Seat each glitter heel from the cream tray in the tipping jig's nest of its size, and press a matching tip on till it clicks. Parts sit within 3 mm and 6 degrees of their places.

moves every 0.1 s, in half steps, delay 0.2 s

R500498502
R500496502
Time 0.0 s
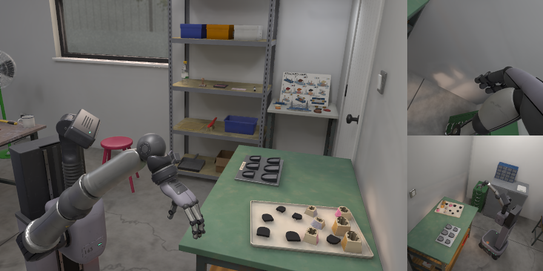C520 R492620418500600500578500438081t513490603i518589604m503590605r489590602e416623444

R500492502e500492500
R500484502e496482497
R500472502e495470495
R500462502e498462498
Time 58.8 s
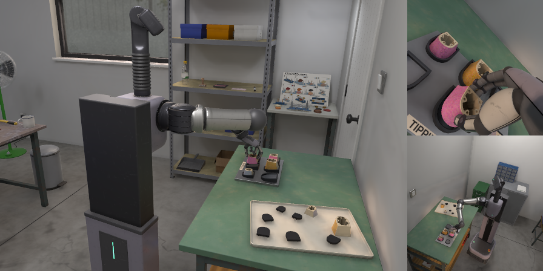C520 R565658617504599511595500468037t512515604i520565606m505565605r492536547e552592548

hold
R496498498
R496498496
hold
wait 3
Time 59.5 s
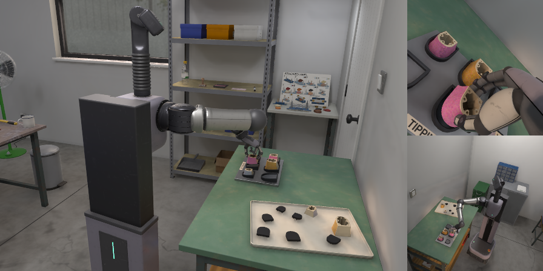C520 R565658616504599511595500467037t512515604i520565606m505565605r492536547e552592548

R500506502
R502516504500502500500
R502522502
R500522500
R498516498498500500500
R496512496496500502500
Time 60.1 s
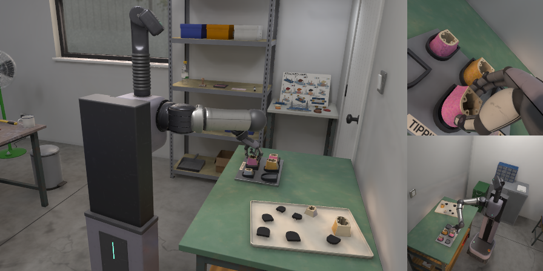C520 R565660617504599511594500467037t512515604i520565606m505565605r492536547e551593549

R498508502486500505500
R501508508477500506500
R501504510479500506500
R499502506
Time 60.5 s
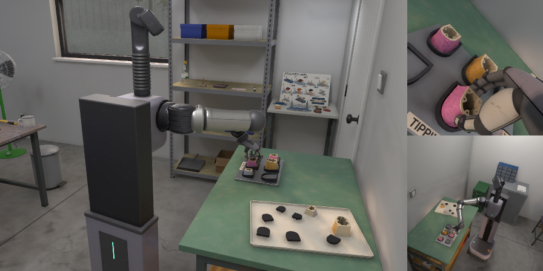C520 R565662616504599510594500467037t512515604i520565606m505565605r492536547e551594550

hold
R498498498498500500500
hold
hold
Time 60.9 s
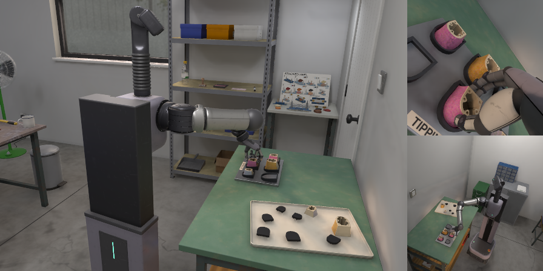C520 R565663617500600500594500467037t512515604i520565606m505565605r492536547e550594554

hold
Rt500510498i500495499m500495498
R498496500t501500500i500499500m500499500
Rt500499500i500502500m500502500
R496492500t500498500i500503500m500503500
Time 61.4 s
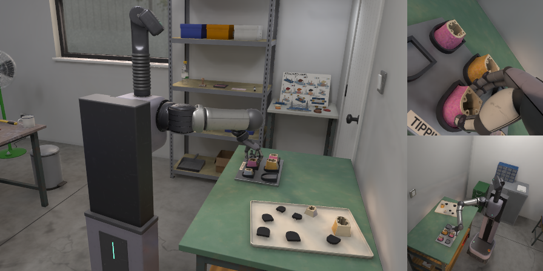C520 R565663617500600499594499467038t512515604i520565606m505565605r492536547e550594554

R496484500t500497500i500504500m500504500
R498472496t500492500i500507500m500507500r500499502
R506452482502506502500t500487500i500512500m500512500r500499504
R515434463503512506500m500509500r500499504
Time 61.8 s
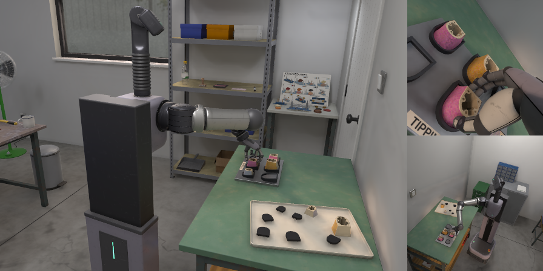C520 R565663617501600499594499467044t512512604i520568606m505568605r492536547e550593554

R530434430509520511500r500499505
R543446401513528515500r500499504
R555468372515538517500r500499504
R563484353517544518500
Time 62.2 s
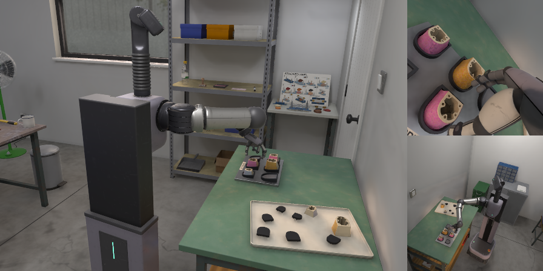C520 R568654612498600501592503462067t512500605i520579606m505579605r492535552e552590548

R568494343519546516500
R568498339519548514500
R568498337519548510500
R568498337517548508500
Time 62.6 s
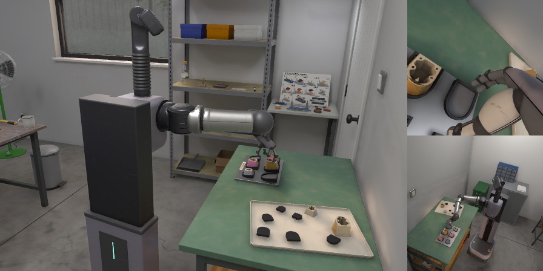C520 R577650591490599512581515443068t512499604i520580606m505579605r492534556e553588525

R568500337516548503500
R568500339514548501500
R566500341510548497500
R566498341506548495500
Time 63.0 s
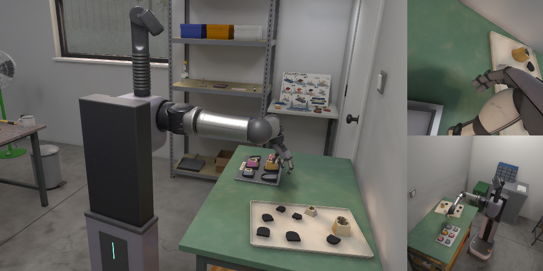C520 R588650568489596524564525428068t512499604i520580606m505579605r492534556e547589503

R566498341503548492500
R566498341499550492500
R568498343495550492500
R568498343493550491500
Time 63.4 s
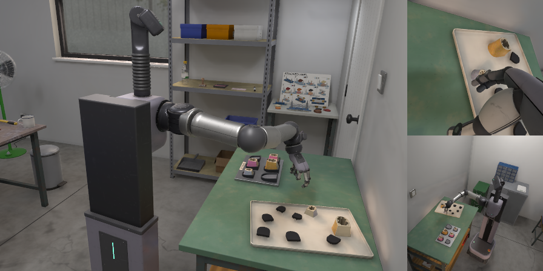C520 R599650542498595532543530415068t512499604i520580606m505579605r492534556e539591490

R568500345489550491500
R563504349487550491500
R558520365487546491500
R550534386487540493500
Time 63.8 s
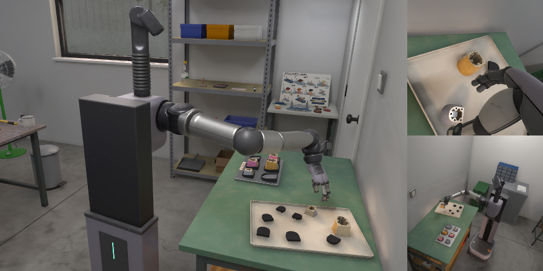C520 R613650512512595528515526405068t512499604i520580606m505579605r492534556e537592487

R537540417490530495500
R525534444492520497500
R513520471494512497500
R505508488
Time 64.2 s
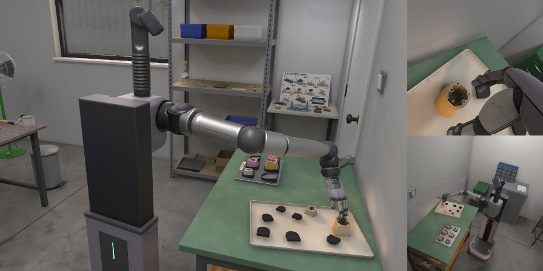C520 R622655491521596518493519402068t512499604i520580606m505579605r492534556e541592492

R500502498
hold
hold
hold
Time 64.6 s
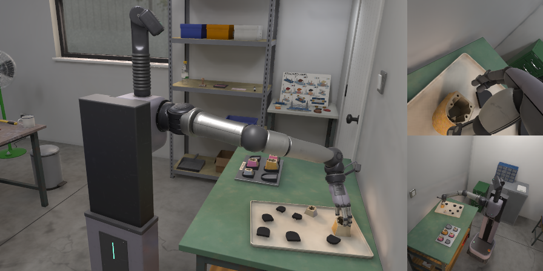C520 R624658488523596514488517402068t512499604i520580606m505579605r492534556e543592496

hold
hold
R497498506
hold
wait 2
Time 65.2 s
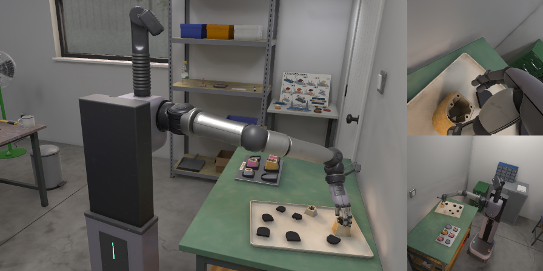C520 R624658488523596514488517402068t512499604i520580606m505579605r492534556e543592496

hold
R500510504t501505500i500496500m500495500
R501524506
R501536508t500505500i500496500m500495500
R501538510t500505500i500496500m500495500
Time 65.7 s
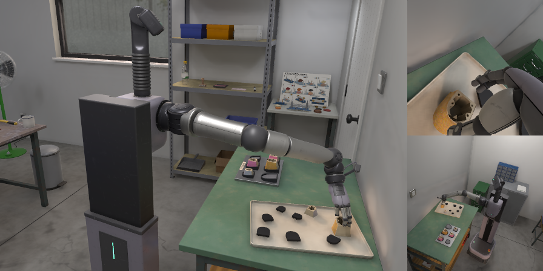C520 R624658488523596514488517402066t512500605i520579606m505578605r492534556e543592496

R499530508t500505500i500496500m500495500
R497520506t500505500i500496500m500495500
R496510504t500504500i500496500m500495500
R496504502t500504500i500496500m500495500
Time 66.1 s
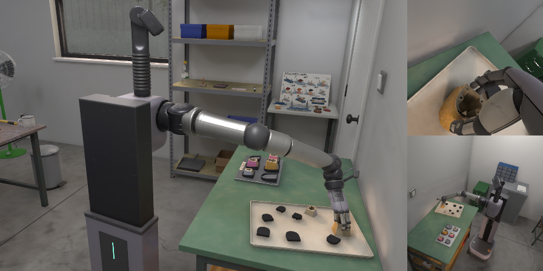C520 R624665489523596514488517402052t513507605i520573606m505571605r492534556e545592500

Rt500499500i500496500m500500499
Ri500496500m500501500
Ri500495500
Rt500505500i500499500m500498500
Rt500514499i500496499m500494499r500500498
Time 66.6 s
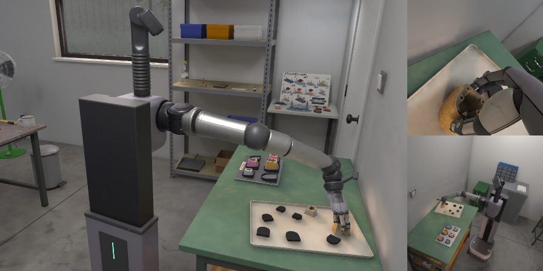C520 R624666489523596514488517402049t513507604i520568606m505569605r492534556e546592501

Rt501522498i499493499m500490498
Rt501522497i499491499m500490498r500500497
Rt501522497i499489499m500489498
R498494502r500500498
R498484502r500500498
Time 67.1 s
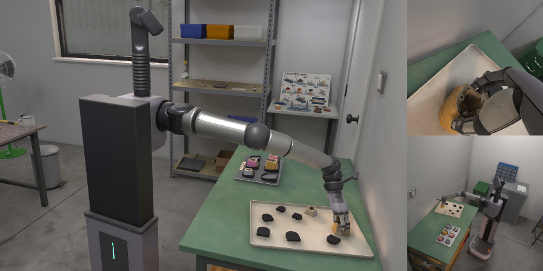C520 R624666490523596514488517402046t513509605i520567605m505568605r492534554e546592501

R495462506r500500498
R493436511502496500500
R486420527504488500500r500500498
R476416548508478501500
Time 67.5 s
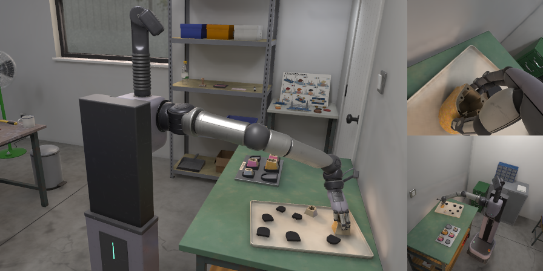C520 R624665489523596514488517402045t513509605i520567605m505568605r492534551e545592499

R463430579510464501500e463492445
R450452608514450501500r500501498
R438474633514440505500
R433488649513434507500
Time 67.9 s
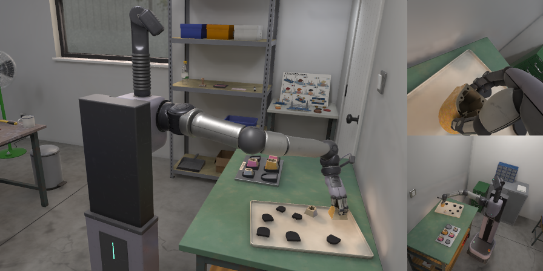C520 R621652496520596520498521402045t513509605i520567606m506568605r492534549e540592491

R430496659511432509500
R430500660505432508500t502521496r500501499
R428500662499432506500
R428498662494432501500
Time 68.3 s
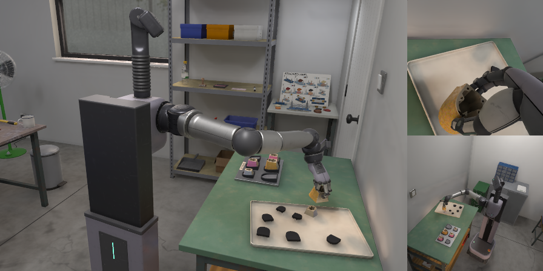C520 R611649519509594532530528409045t513509605i520567606m506568605r492535548e536591486

R426498662488434497500
R425498664485434493500
R425498664481436488500
R426498662479436484500
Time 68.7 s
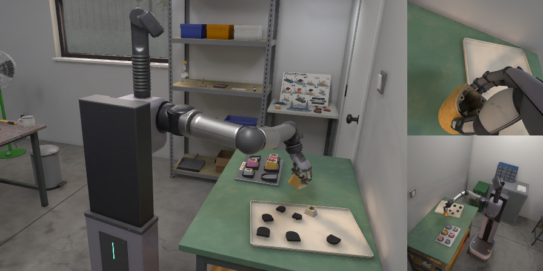C520 R600649542496595531558527424045t513509604i520567606m506568605r492536547e539591490

R428506652480442480500
R436520635482448478500
R446530608486458479500
R461534577491470485500
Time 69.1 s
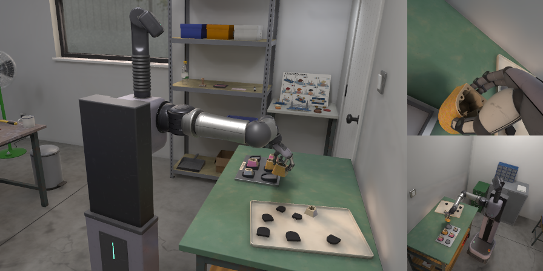C520 R587649571494598516586513451045t513509604i520567606m506568605r492536547e547590503

R476528548497482490500
R488518523
R495506508500496498500
hold
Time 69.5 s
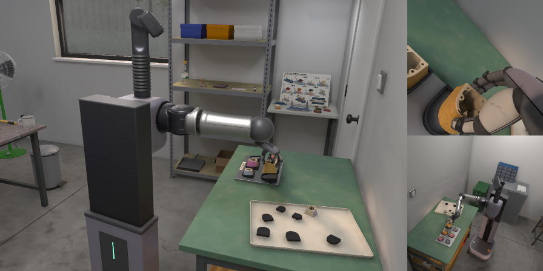C520 R580653585501600509595502467045t513509604i520567606m506568605r492536547e551591516

R498498500
hold
hold
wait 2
R498498498
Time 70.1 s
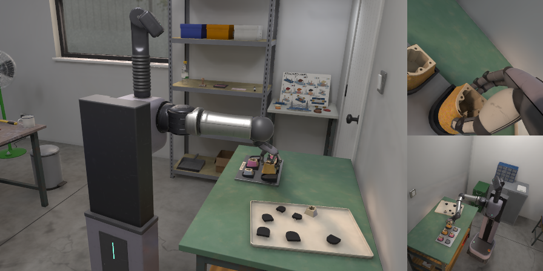C520 R580655587502600509595501470045t513509604i520567606m506568605r492536547e552591517

hold
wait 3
R500510502498500498500
R502520502
R502526502
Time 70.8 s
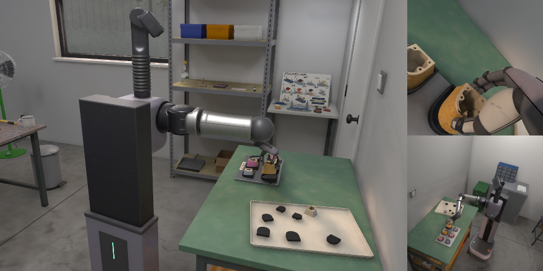C520 R580655586502600509595501470045t513509604i520567606m506568605r492536547e552591516

R502524502
R502518504
R499512506502500498500
R498510500512500495500
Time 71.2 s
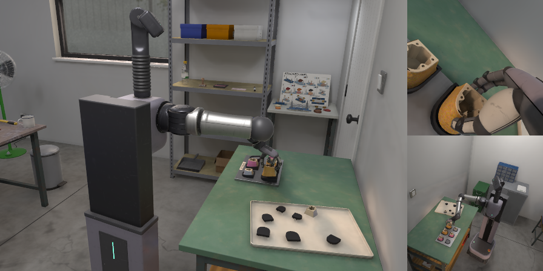C520 R580658587503600508595500470045t513509604i520567606m506568605r492536547e552591518

R495508492523500492500
R493506487523500492500
hold
hold
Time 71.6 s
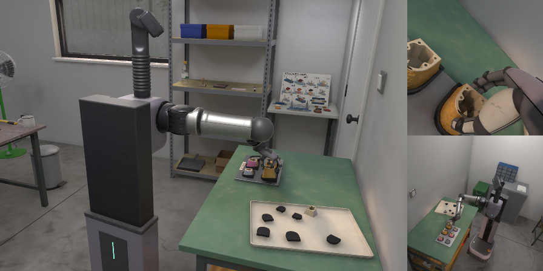C520 R580661587505599513595499470045t513509604i520567606m505568605r492536547e552592517

hold
hold
hold
Rt501511499i500495499m500494499
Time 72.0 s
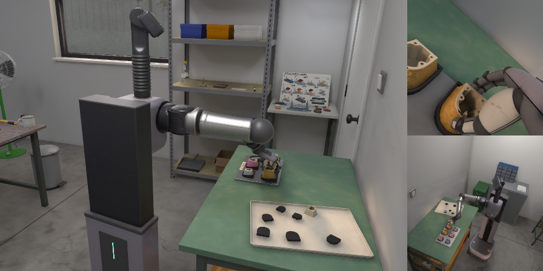C520 R580661586507598520595499470045t513509604i520567606m505568605r492536547e551592514

R498496502t499500500i500499500m500499500
R498494502t500499500i500502500m500502500
R498492502t500498500i500503500m500503500
R498486502t500497500i500504500m500504500
R498476498t500496500i500505500m500505500r500499502
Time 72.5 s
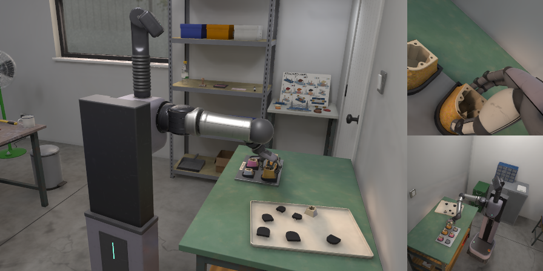C520 R580661586507598520595499470049t513507604i520569606m506569605r492536547e551592514

R501458490498502500500t500497500m500503500r500499504
R506444478498506500500t500499500r500499506
R514446457496510502500
R524458432492516503500r500499504
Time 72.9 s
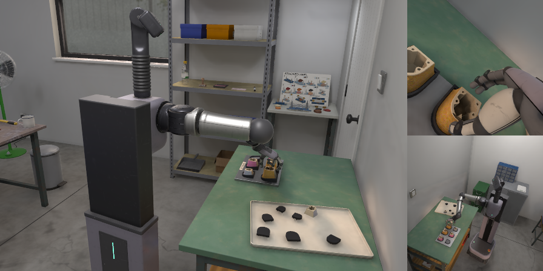C520 R580657585507598519595499470057t513504604i520574606m506574605r492535549e550591512

R537476401490522505500r500499503
R545488375487526507500r500500502
R553496358485530507500e462496424
R553498350485532507500e460494430
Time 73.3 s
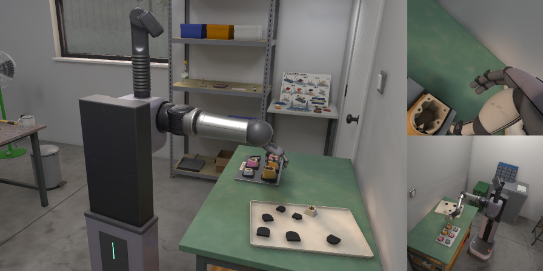C520 R585651574507599515592499461057t513504604i520574606m506574605r492533555e548591505

R555498348485532509500
R555500348485532509500
R555506348487532509500
R555518352487532509500
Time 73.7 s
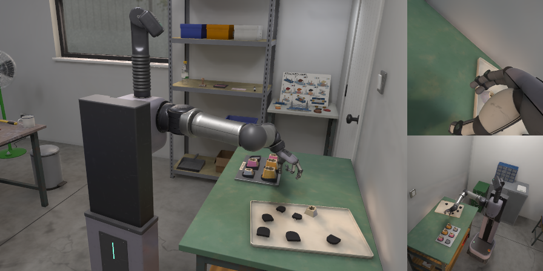C520 R593650552505600507585500447057t513504604i520574606m506574605r492534555e541590493

R548538368489528509500
R542554389489524507500
R529554418492518505500
R521542446494512503500
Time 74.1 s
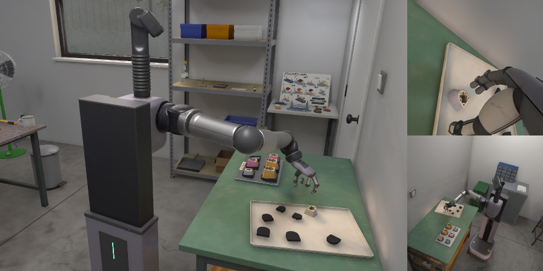C520 R602654525499600499573500432057t513504604i520574606m506574605r492534555e536590487

R511524471
hold
R500502498500500500500
hold
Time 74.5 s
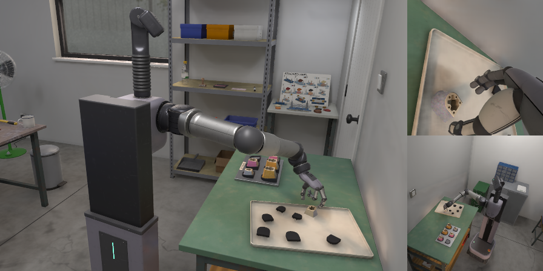C520 R606661516496600496569500427057t513504604i520574606m506574605r492534555e537590487

hold
R498498502
hold
R500506504t500506500i500496500m500495500
R501518506500502500500
R503532506i500496500m500495500
R503540506t499505500i500496500m500495500
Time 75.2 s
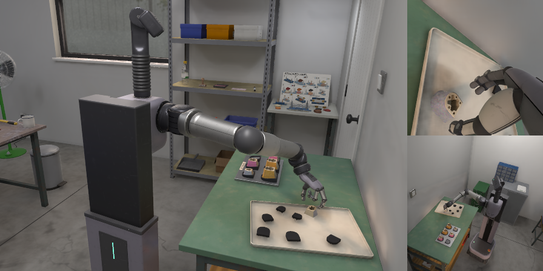C520 R606662516496600496569500427053t513507604i520572606m506572606r492534555e537590487

R503538506t499505500i500495500m500495500
R502528504m500495500
R500516504t500504500i500495500m500494500
Rt500504500i500495500m500494500
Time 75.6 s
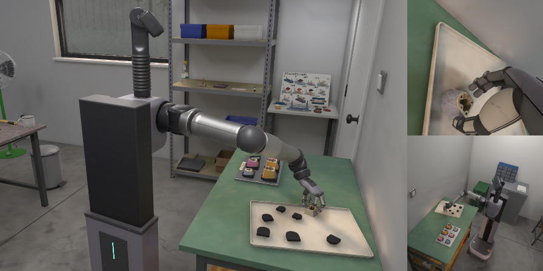C520 R607668517496600496568500427041t512513604i520567606m506566606r492534555e539591490

R498502502t500504500i500494500m500494500
Rt500504500i500494500m500494500
Rt500499500i500494500m500499500
Rt500503500i500498500m500497499
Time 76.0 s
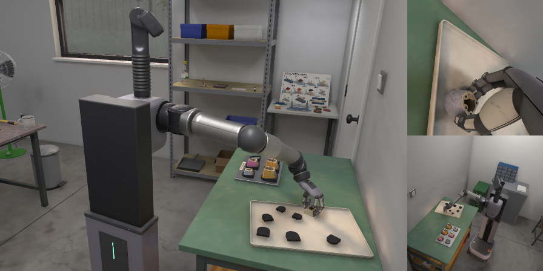C520 R607670517496600496568500427032t512516604i520562606m506560606r492534555e540591492

Rt501511498i499496499m499494498r500500499
Rt502520496i499493498m499491497r500500497
Rt502522494i499491497m499490496
Rt502522494i499490497m500489496
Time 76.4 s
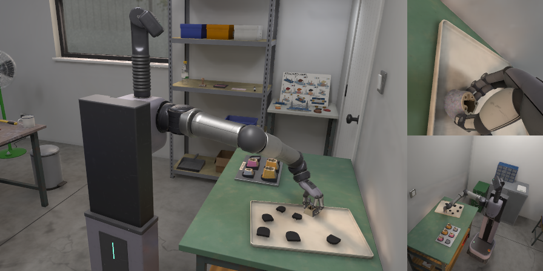C520 R607670517496600496568500427030t512516605i520559606m505558606r492534555e540591492

Rr500500498
Rr500500498
R500498500r500500498
R500488500
R500472502r500500498
R495444514500494500500
